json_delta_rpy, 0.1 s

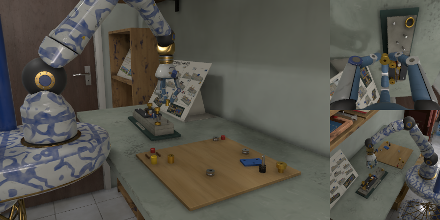R 516 177 130, 1 -1 -100, -80 60 -1, 20, tips 0 -18 146, 15 9 146, -16 9 146. Base. Camera 39 -784 351, 42 87 -24, 90 -44 -1

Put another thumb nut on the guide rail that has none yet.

{"arm": {"position": {"x": -9.0, "y": 22.0, "z": 5.0}, "rotation": {"roll": -0.1, "pitch": -0.1, "yaw": 8.3}, "grip": 0.04}}
